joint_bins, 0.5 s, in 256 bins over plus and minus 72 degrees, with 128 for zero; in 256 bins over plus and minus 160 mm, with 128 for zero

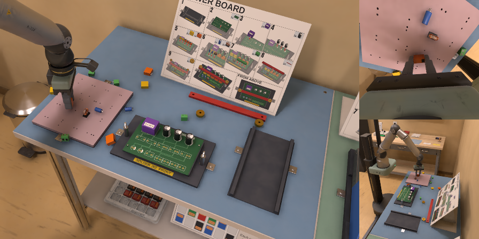R joints 16 31 10 109 -8 45 -119, 505 -63 23, -8 1 -100, -88 -47 7, 28. Torso joints 504. Base. Camera -4 -616 760, 61 22 -76, 40 -91 6

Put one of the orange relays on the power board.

128 129 128 126 128 131 128 0 128 128 128 128
